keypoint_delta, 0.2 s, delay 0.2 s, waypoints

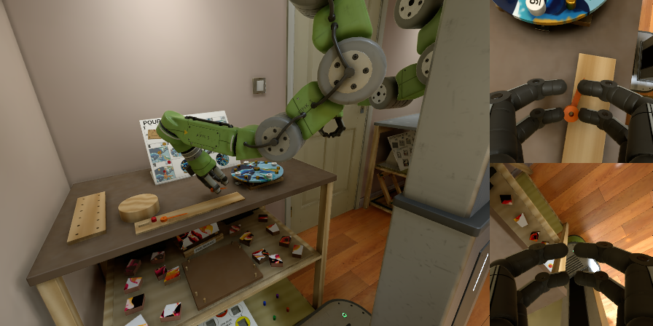R 386 260 1011, 0 100 0, 100 0 -6, 5, tips 18 -11 131, 18 10 131, -18 11 131, -18 -11 130. L -108 326 676, 37 88 29, 61 0 -79, 10, tips 19 13 130, 18 -13 130, -18 -15 131, -18 16 131. Base. Camera 1211, -2 34 94, 100 5 0

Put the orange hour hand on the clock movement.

R500499501495501499504501499t500500500i500500500m500501500r500500500 L553471579503499495497499503t500501500i500498501m500501499r500499500 B500499500
